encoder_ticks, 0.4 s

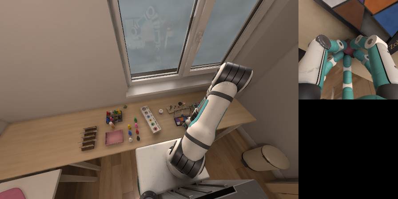R joints 47 43 128 3 9 58, 316 -269 21, 1 0 -100, -31 -95 0, 21, tips 0 -18 144, 19 -7 145, 12 15 145, -13 13 145, -18 -4 145. Torso joints 746. Base. Camera 16 168 908, 62 -14 -77, -21 -98 0
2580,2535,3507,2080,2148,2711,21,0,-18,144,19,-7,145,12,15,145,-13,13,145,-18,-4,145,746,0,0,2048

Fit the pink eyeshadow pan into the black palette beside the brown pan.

2579,2529,3510,2075,2151,2716,6,0,-14,143,11,-3,141,6,8,141,-6,9,141,-9,-3,142,746,0,0,2048
